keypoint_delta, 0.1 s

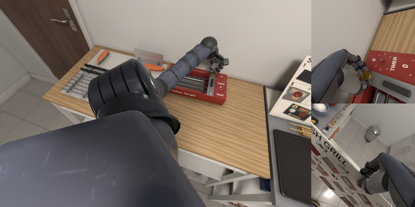R 462 311 -319, -19 98 8, 89 21 -40, 0, tips 16 39 124, 22 54 125, 5 50 126, -13 47 121, -27 50 109. L 331 563 595, 0 100 1, -88 0 -48, 16, tips 18 -31 124, 24 -63 125, 6 -61 125, -10 -43 56, -22 -41 51. Base. Head 73 56. Camera 645, 0 83 56, 100 0 0

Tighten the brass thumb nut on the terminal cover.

R500499500t499514495i499492497m500495498r501498499l500500500 L500498500511500511489500486t495480493i498511496m501507497r500500500l501501501 B500500500 E500500
